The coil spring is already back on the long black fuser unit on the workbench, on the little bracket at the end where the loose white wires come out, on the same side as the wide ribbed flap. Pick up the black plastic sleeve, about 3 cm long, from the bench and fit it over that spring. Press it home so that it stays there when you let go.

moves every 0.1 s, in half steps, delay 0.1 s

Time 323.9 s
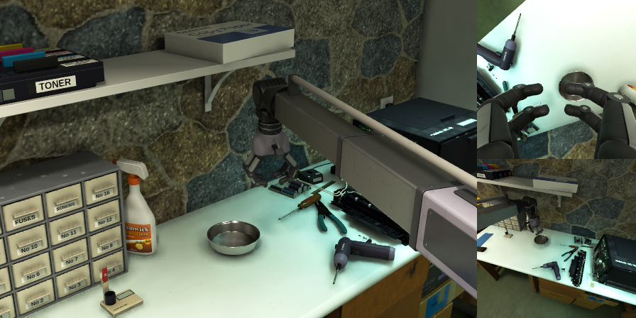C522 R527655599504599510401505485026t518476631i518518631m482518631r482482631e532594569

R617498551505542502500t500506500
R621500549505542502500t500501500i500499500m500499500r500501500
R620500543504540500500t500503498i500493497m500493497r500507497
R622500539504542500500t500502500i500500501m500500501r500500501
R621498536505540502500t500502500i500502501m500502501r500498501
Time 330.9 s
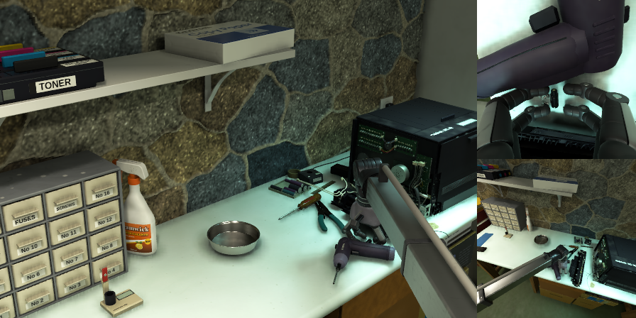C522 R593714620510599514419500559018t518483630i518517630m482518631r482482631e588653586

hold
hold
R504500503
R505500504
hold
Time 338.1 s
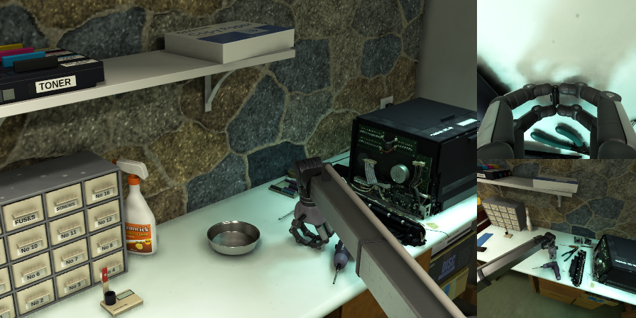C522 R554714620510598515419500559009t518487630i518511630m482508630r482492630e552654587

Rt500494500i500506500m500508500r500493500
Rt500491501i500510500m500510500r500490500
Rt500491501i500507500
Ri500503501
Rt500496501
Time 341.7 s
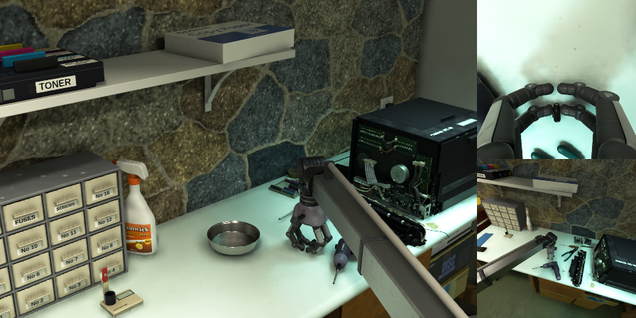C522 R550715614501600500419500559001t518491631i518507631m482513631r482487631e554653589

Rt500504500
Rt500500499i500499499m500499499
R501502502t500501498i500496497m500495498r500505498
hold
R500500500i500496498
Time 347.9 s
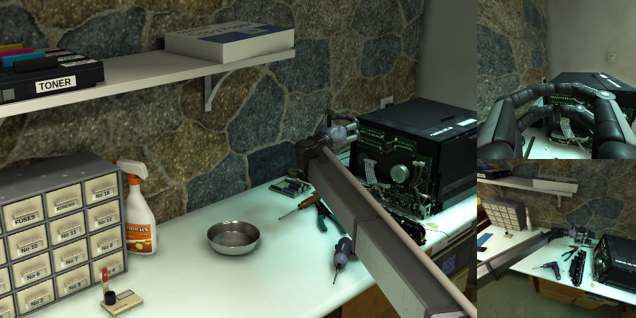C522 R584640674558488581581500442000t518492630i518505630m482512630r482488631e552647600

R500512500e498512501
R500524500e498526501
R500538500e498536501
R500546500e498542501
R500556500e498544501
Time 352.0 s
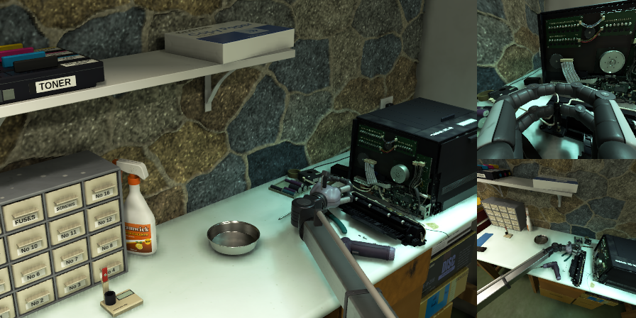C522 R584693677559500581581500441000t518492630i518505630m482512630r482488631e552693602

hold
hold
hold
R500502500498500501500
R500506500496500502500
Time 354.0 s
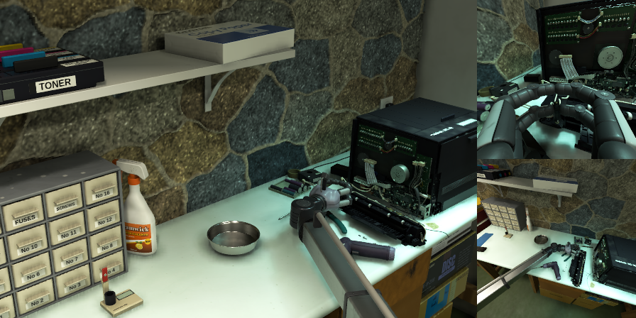C522 R583695674559503581581500441000t518492630i518505630m482512630r482488631e551693600

R499494498
R500494500502500499500
hold
R500496500t500501500
R500498500i500498499
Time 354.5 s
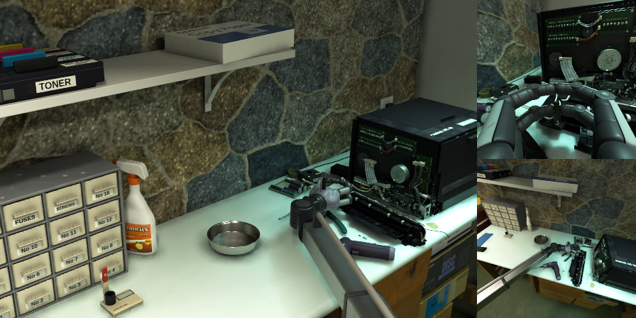C522 R582693674559501581581500441000t518492630i518505630m482512630r482488631e551693600

hold
Rt500501499
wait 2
R502498499503500501500
R505498497
R508500498503500501500
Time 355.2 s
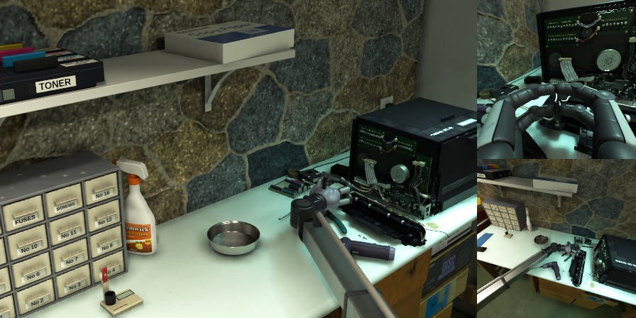C522 R583693674559501581581501441000t518492630i518505630m482512630r482488631e551692600

R510500502t500502500
R509500504
R506500503
R503500505t500502499
R503500505
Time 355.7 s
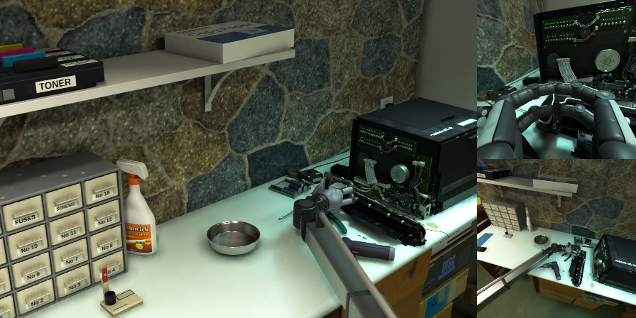C522 R585693675559500581581502441000t518492631i518505630m482512630r482488631e553693600

R502500504t500501499
R499500503
hold
hold
hold
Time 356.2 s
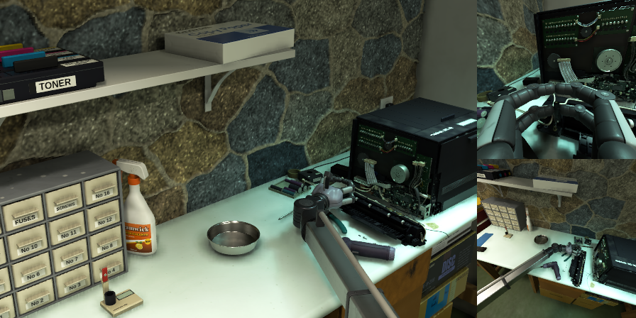C522 R585693675559500581581502441000t518492630i518505630m482512630r482488631e553693601

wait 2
R501502502
R499502503
hold
R498500501500500500500
R499500503
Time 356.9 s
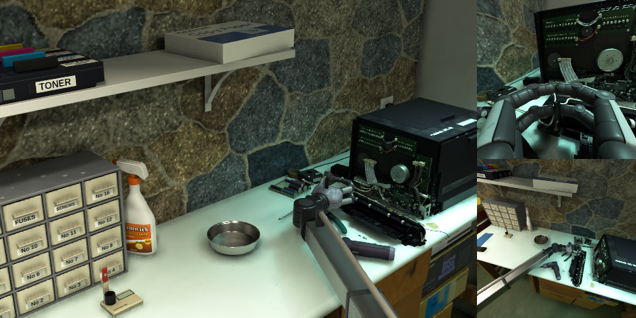C522 R585693676559501581581502441000t518492630i518505630m482512630r482488631e553693601

hold
hold
R498502501
hold
R499502503
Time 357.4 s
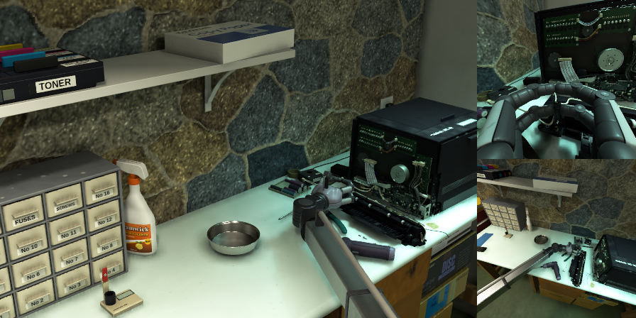C522 R584693676559501581581502441000t518492630i518505630m482512630r482488631e553693602

hold
R499500503500500500500
hold
hold
hold
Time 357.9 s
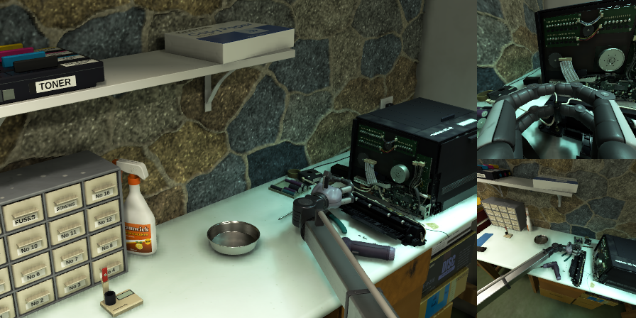C522 R584693676559501581581501441000t518492630i518505630m482512630r482488631e552693602

hold
R499500503
hold
R499502503
hold
R497500504
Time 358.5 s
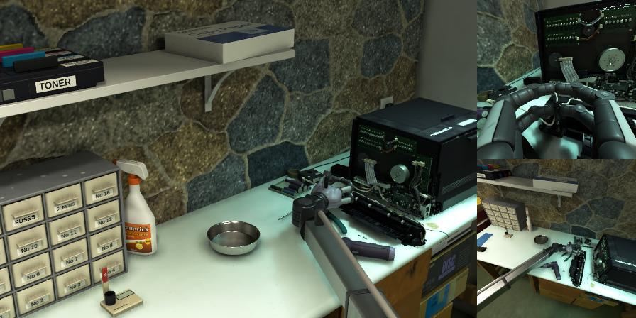C522 R584694677559501581581501441000t518492630i518505630m482512630r482488631e552693602

hold
hold
hold
R499500503
hold
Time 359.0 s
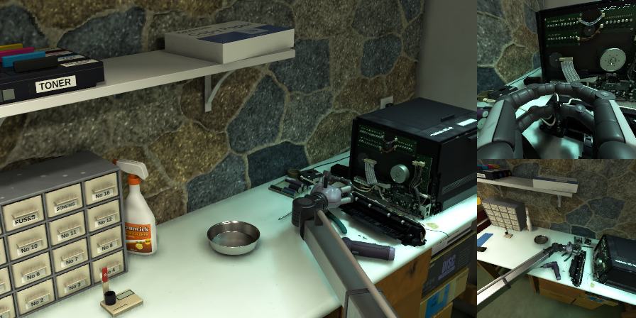C522 R584693677559501581581501441000t518492630i518505630m482512630r482488631e552693603

R499502503
hold
hold
hold
hold
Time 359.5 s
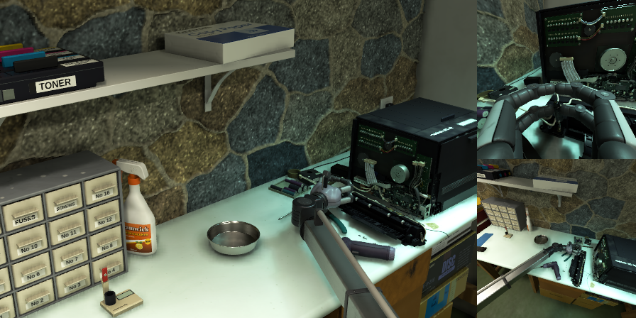C522 R584693677559501581581501441000t518492630i518505630m482512630r482488631e552693603

hold
R498500501
R496500502
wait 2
R498500501
R497500499
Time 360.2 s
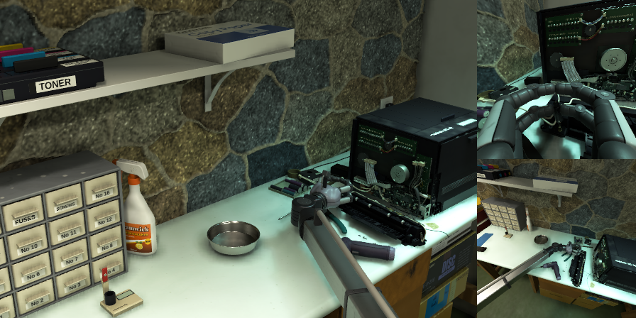C522 R584693677559501581581501441000t518492630i518505630m482512630r482488631e552693603

hold
hold
hold
hold
hold
hold
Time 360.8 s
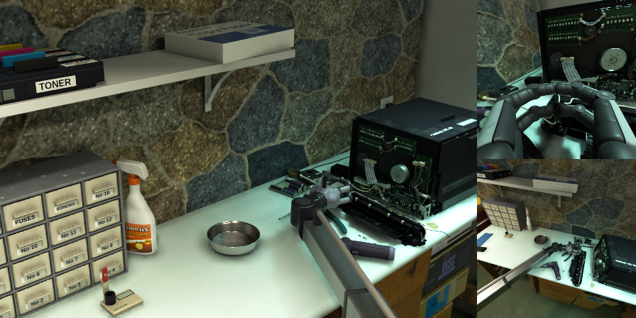C522 R583693677559501581581501441000t518492630i518505630m482512630r482488631e551693603

R501502502
hold
hold
R501500502
R503500501
hold
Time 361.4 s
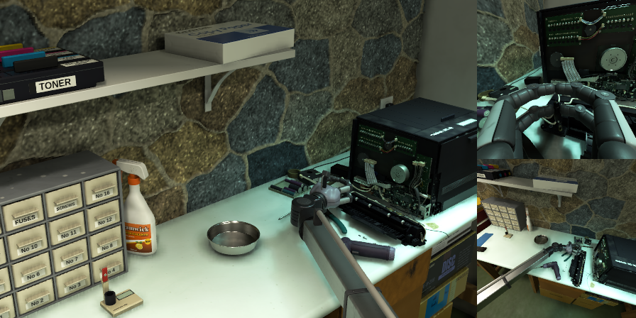C522 R583694677559501581581501441000t518492630i518505630m482512630r482489630e552693603

hold
hold
hold
R501498502
R501490502e499488503
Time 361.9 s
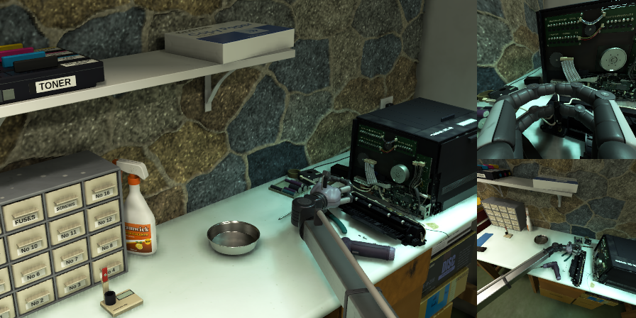C522 R584694677559501581581501441000t518492630i518505630m482512630r482489630e552693603

R500478500e500476500
R499466498e500464500
R500456500e500460500
R500446500e500456500
R500444500e500456500
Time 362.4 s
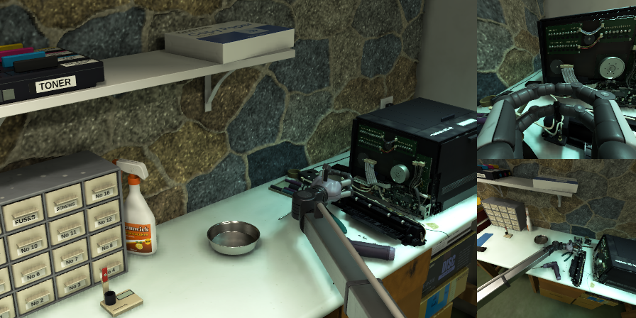C522 R584685678559501581581501441000t518492630i518505630m482512630r482489630e552684603

R500450500e500456500
R500452500e500458500
R500452500e500456500
R500452500e500458500
R500452500e500456500
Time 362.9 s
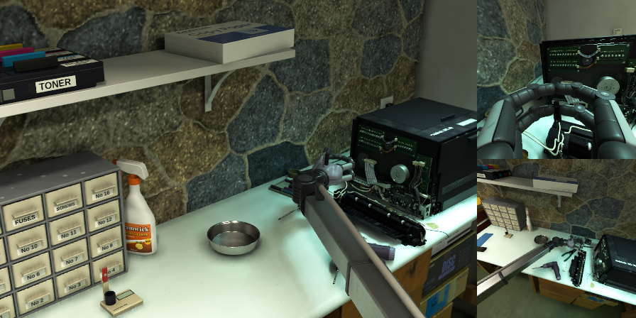C522 R584671678559500581581501441000t518492630i518505630m482512630r482489630e552671603

R500452500e500458500
R500454500e500458500
R500452500e500456500
R500450500e500456500
R500450500e500456500
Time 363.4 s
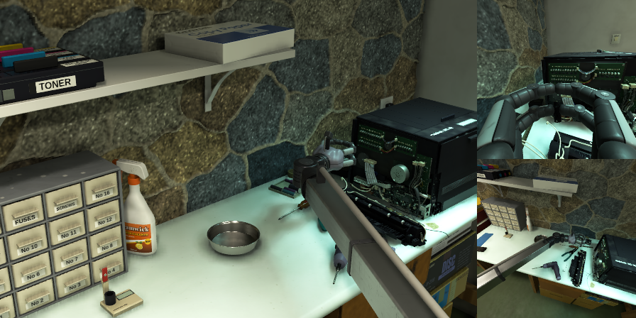C522 R584660677559500581581502441000t518492630i518505630m482512630r482489630e552659603

R500452500e500456500
R500456500e500456500
R500464500e500456500
R500476500e500468500
R500488500e500484500
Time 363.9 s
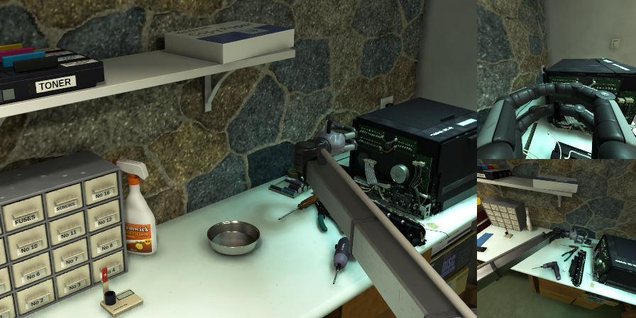C522 R584649677559501581581502441000t518492630i518505630m482512630r482489630e552647603

Re500496500
hold
hold
hold
R486490507498492492500
R466482518497480481500
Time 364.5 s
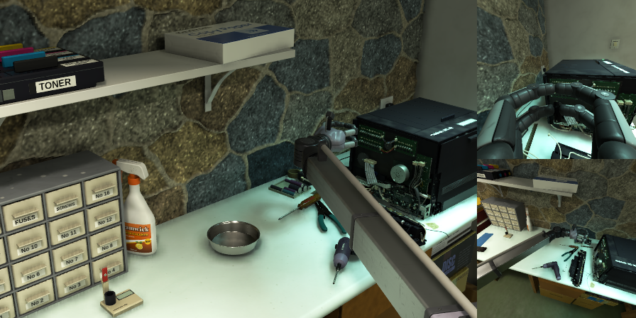C522 R583648678558501581581501442000t518492630i518505630m482512630r482489630e552647603

R440474527497466468500
R417472530496456457500
R400478525492450450500
R389488518488446443500
R387506508487444441500t500502499
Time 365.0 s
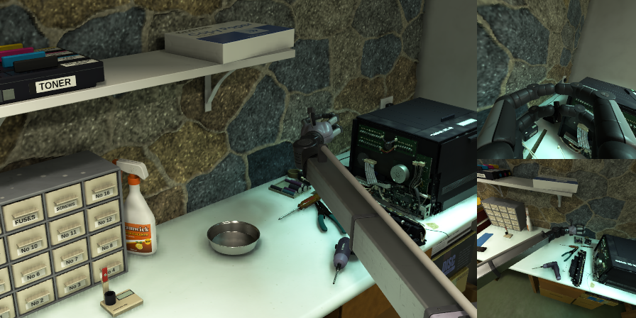C522 R562641685523491597591466475000t518492630i518505630m482511630r482489630e552647600

R393520498486448444500
R428524493490464460500
R464516492492480477500
R480512492495488487500
R478510493496488488500
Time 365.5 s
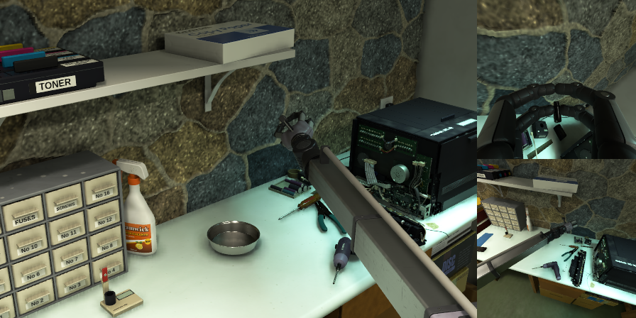C522 R541646684488498599574433508000t518492630i518505630m482511630r482489630e553647598

R478510493496488488500
R481512494496490488500
R482514496495490487500
R481514494495490487500
R481512494496490488500
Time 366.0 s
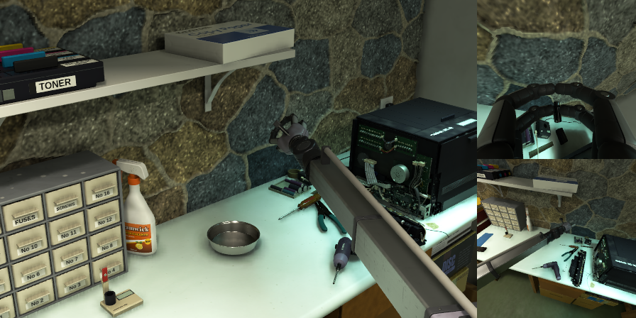C522 R534649682477504597563425518000t518492630i518505630m482511630r482489630e553647598

R473522487492484481500
R453550471485470463500
R444576453478458446500
R450592440475454441500
R468600431473454440500
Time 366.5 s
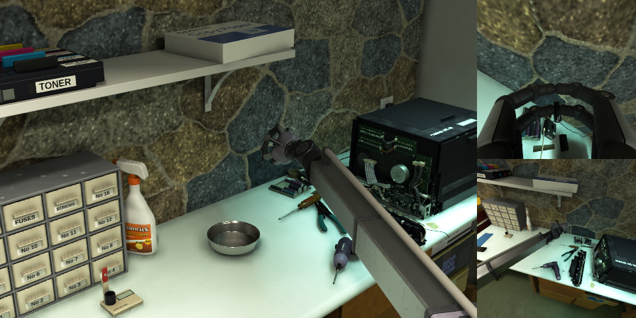C522 R523663674458525587530413539000t518492630i518505630m482511630r482489630e554647595

R486606422468456440500
R503606415466458439500
R520600410465460442500
R539596403461460444500t500501499
R555588399459464444500
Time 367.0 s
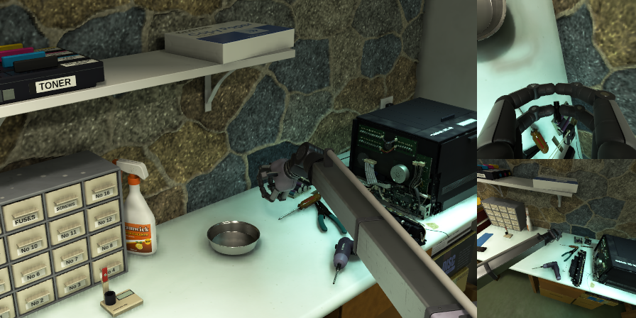C522 R525694647459577549456436563000t518492630i518505630m482511630r482489631e555647592

R565570400459468447500
R571554399458472450500
R573538407459476456500
R565524421464482462500
R552512439472488472500
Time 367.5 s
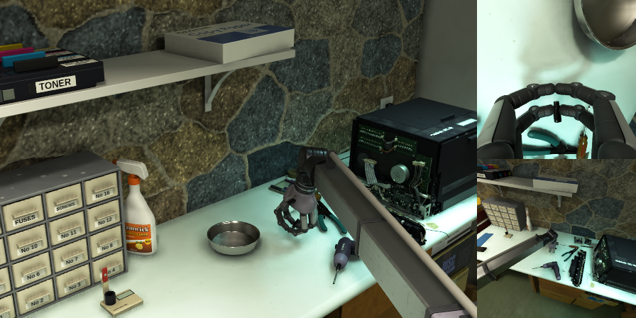C522 R545708620490599510422486561000t518492630i518505630m482511630r482489631e555647589

R535506459481492481500
R523502474486496487500
R508500489
hold
hold
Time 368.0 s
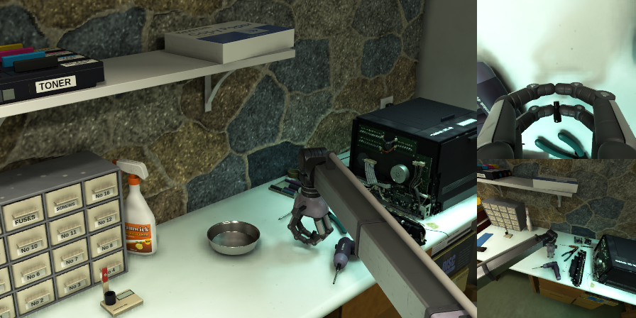C522 R550708613500600500419500559000t518492630i518505630m482511630r482489631e555647589

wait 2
R500504500
R500514500e500514500
R500528500e500528500
R500534500e500534500
R500528500e500528500
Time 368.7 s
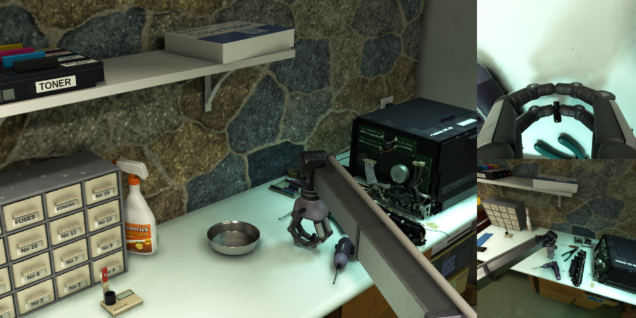C522 R550713613500600500419500559000t518492630i518505630m482511630r482489631e555652589

hold
Rr500502499
Rt500502499i500496498m500497499r500504499
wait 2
Ri500497498r500503498
Rt500498499i500502499m500500499r500500499
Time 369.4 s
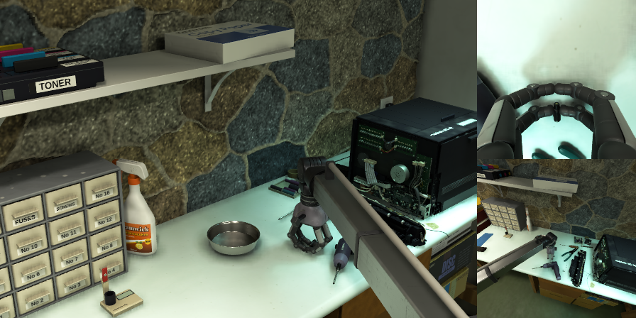C522 R550715613500600500420500559000t518492630i518505630m482512630r482488630e555653589

R499500503t500493500i500510500m500505500r500495500
Rt500489501i500514501m500507501r500493501
Ri500512501m500507501r500493501
hold
Rt500498500r500498500
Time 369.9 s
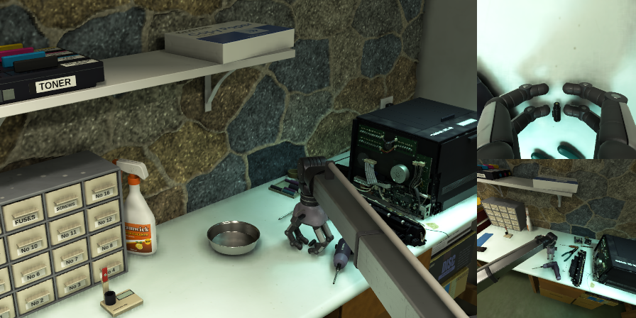C522 R550715614500600500420500559021t518481631i518518630m482519630r482481631e555653589

hold
Rt500499500
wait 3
Rt500501500
R499500498t500503500i500497500m500497500r500503500
Rt500505500i500495500m500495500r500505500
hold
Rt500503500i500495500m500495500r500505500
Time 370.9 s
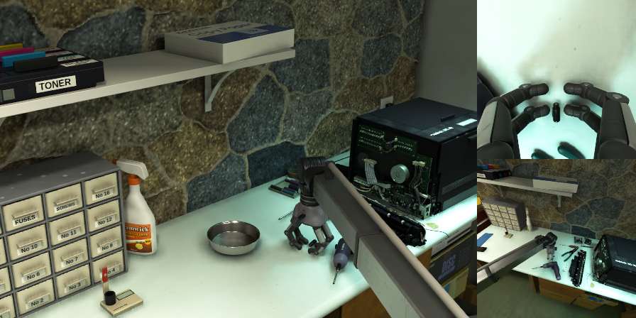C522 R550715613500600500420500559016t518484630i518516630m482517630r482484631e555653589

Rt500503500i500495500m500495500r500505500
Rt500503500i500495500m500495500r500505500
Rt500503500i500495500m500498500r500502500
Rt500504500i500495500m500501500r500499500
Rt500504500i500495500
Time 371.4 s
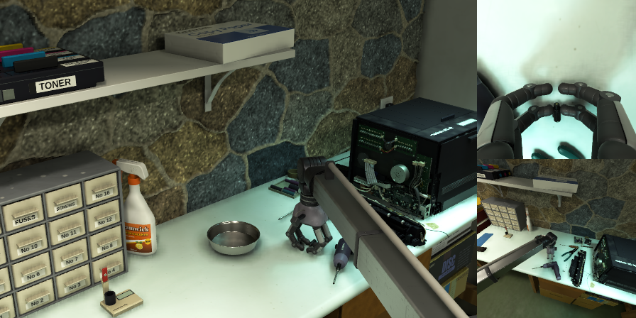C522 R550715613500600500420500559004t518488631i518509631m482512631r482488631e555653589

Rt500504500i500496500
Rt500504500
Rt500504500
Rt500500499i500497499m500497499r500503499
Rt500501498i500495497m500495498r500505498
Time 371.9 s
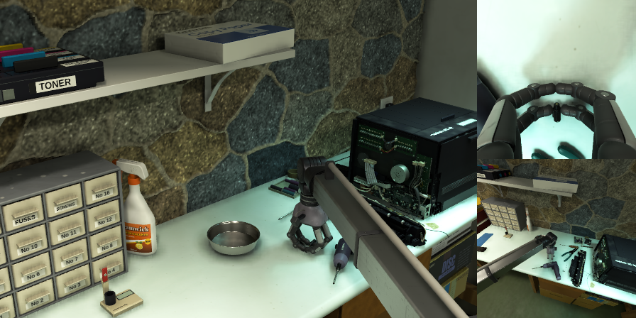C522 R550715613500600500420500559000t518493631i518506631m482513631r482487631e555653589

hold
Rr500505498
Ri500496498m500496498
Rr500504498
hold
Ri500496498
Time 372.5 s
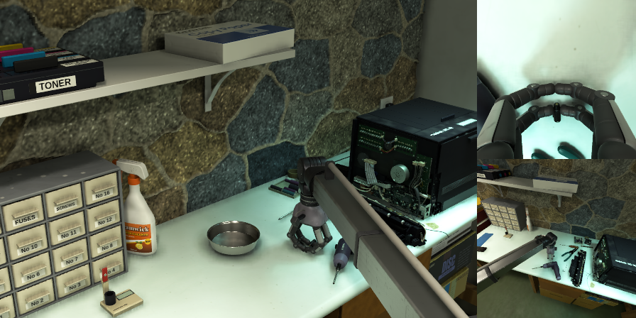C522 R550715614500600500420500559000t518492630i518504630m482512630r482488630e555653589

hold
R500498500
R500488500t500502499i500497499m500497499r500503499e500488500
R500474500e500474500
R500466500e500466500
R500472500i500497498r500503498e500472500
R500488500t500501499
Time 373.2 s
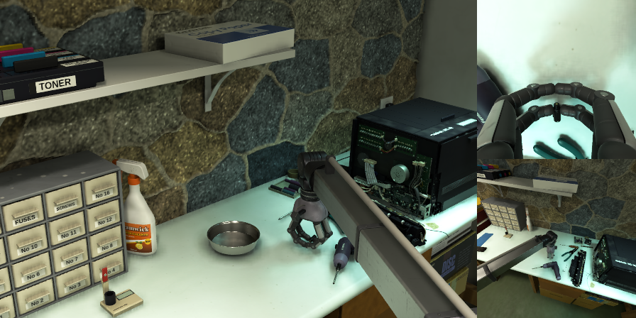C522 R550709613500600500420500559000t518492630i518505631m482512631r482488631e555647589

hold
hold
hold
R499500503
R489498513505502506500
R476498528513506511500
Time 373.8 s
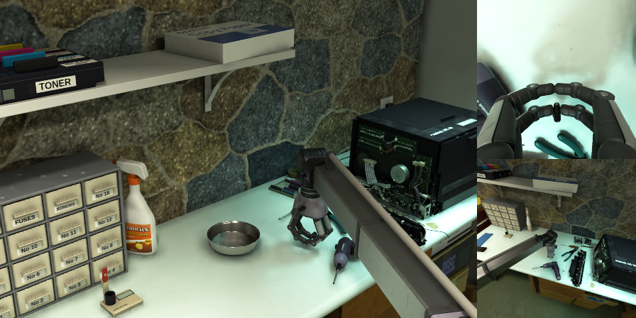C522 R550709614499600501420499559000t518492630i518504630m482512631r482488630e555647589

R463494549522512520500
R448488568530516527500i500498498
R437478583537520535500
R433462592540526542500
R438448593539528545500i500498499
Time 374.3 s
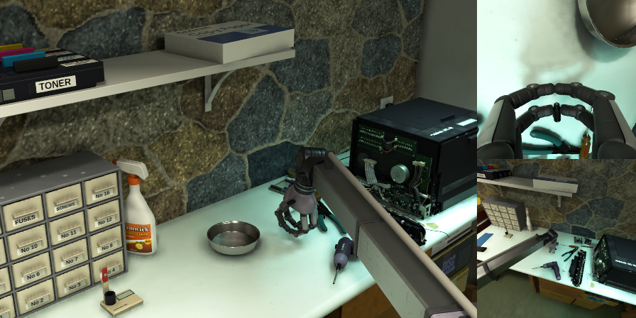C522 R536705632477593527433465566000t518492630i518505630m482512631r482488630e554647591

R446436594539530548500
R457426590537534548500
R467418587536536551500
R480406583537538553500
R495400580536540556500
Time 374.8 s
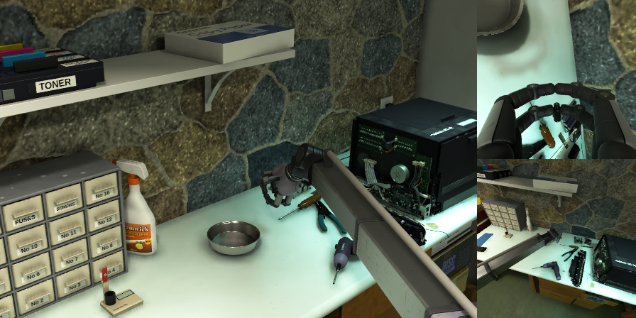C522 R522682660456557569487420558000t518492630i518505630m482512631r482488630e554647593

R510398571533540557500
R526396566533542559500
R544398558532544560500
R555406548529544559500
R547434529521532543500
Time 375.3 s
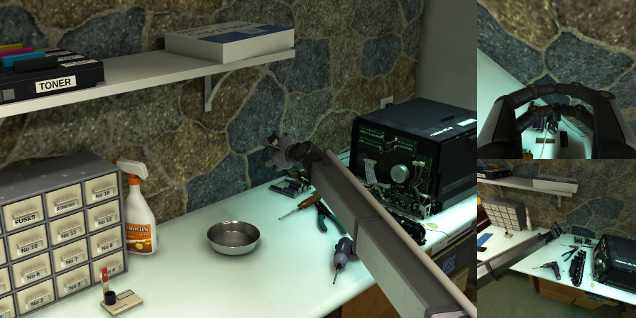C522 R529657677467517593545416531000t518492630i518505630m482512631r482488630e554647595

R530464514512518523500
R522478507507512514500
R519480506507512514500
R519480506507512514500
R519484506507512512500
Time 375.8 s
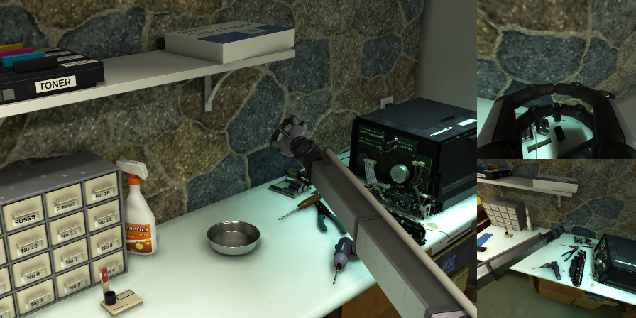C522 R538647681482501598567427513000t518492630i518505630m482512631r482488630e554647596

R521486505505512513500
R519486506505510513500
R530478505508516519500
R562466506514530535500
R593462501519542553500
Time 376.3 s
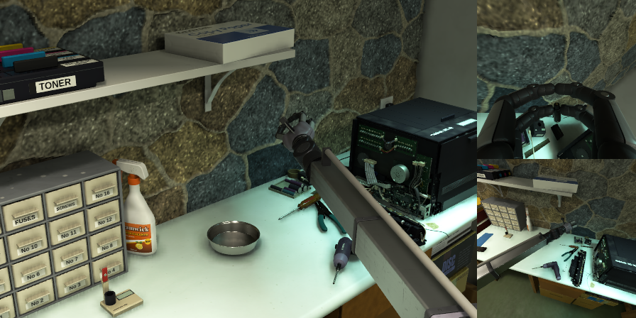C522 R546643682495492600578438499000t518492630i518505630m482512631r482488630e553647597

R609470492521548557500
R612482482521550557500
R602498471519548553500
R591508466516544548500
R570512470511536535500
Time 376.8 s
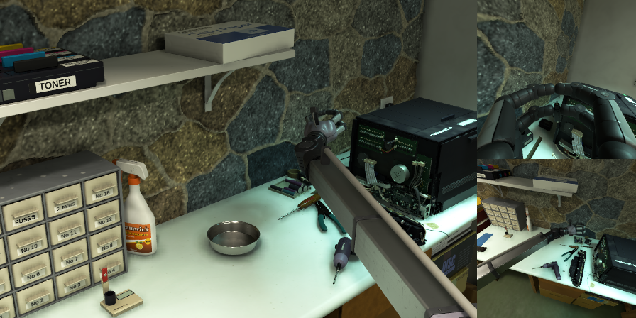C522 R576638678544485588588487454000t518492630i518505630m482512631r482488630e553647599

R543512479507524521500
R519506490504512512500
R504502495500504504500
hold
hold
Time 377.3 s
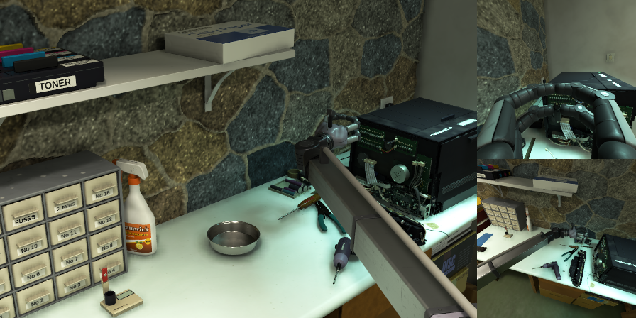C522 R584640674558488580581502441000t518492630i518505630m482512631r482488630e552647599

hold
R501500502
R500506500
R500518500e500518500
R500530500e498532501
R500542500e498540501
R500552500e498544501
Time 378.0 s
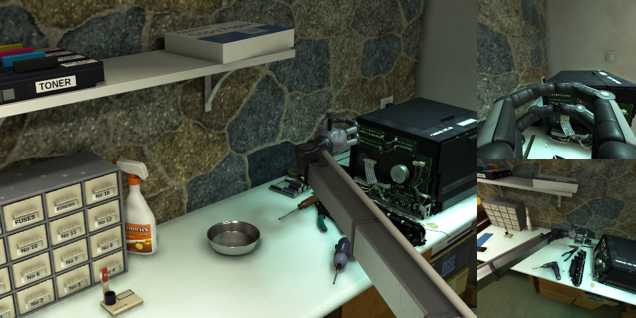C522 R584645674558488580581501441000t518492630i518505630m482512631r482488630e552653600

R500558500e498544501
R500554500e498544501
R500548500e498542501
R500548500e498542501
R500548500e498544501
